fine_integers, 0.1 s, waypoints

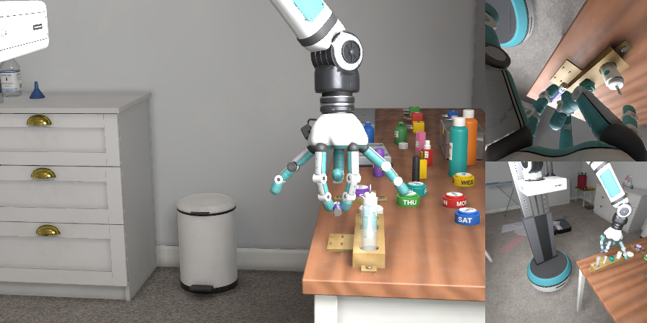R 647 193 72, -1 -19 -98, 88 -46 8, 154, tips 0 -119 127, -20 7 94, 69 95 130, -11 15 150, -21 -8 151. Base. Camera 478 -1100 433, 0 98 -22, 100 -1 -2
64737,19265,7218,25514,15360,-1644,15401,0,-11876,12701,-2036,658,9390,6887,9463,12963,-1149,1542,15009,-2060,-778,15066,0,0,0

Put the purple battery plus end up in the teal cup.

64737,19265,8218,25587,15307,-1631,15146,0,-11895,12685,-2041,664,9360,6909,9482,12940,-1258,832,14809,-1661,-168,14861,38,-12,0
